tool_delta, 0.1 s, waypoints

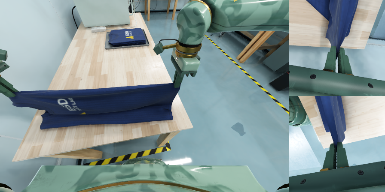R 128 289 259, 1 99 -13, -8 13 99, 4. L -496 289 213, 1 99 -14, 8 -14 -99, 7. Base. Head 0 56. Camera 483, 0 82 57, 100 0 0

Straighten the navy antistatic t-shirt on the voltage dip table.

R501552541501500500502 L500448542499500500501 B500500500 E498500
